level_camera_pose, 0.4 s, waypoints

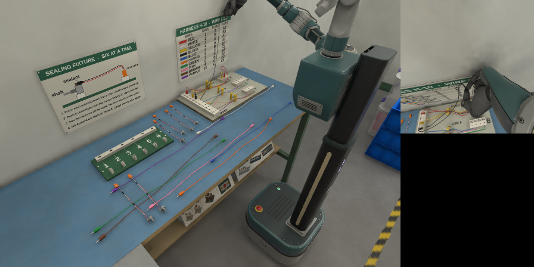R 136 408 1477, -48 81 -33, -28 21 94, 0, tips 18 36 106, 19 57 108, 7 45 62, -10 43 55, -23 42 51. Base. Camera 1608, -1 65 76, 100 1 0
R534602619452581467472521594000t500500500i500500500m500500500r500500500l500500500 B500500500

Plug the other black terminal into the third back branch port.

R522599608452581467472521594000t500510494i502491494
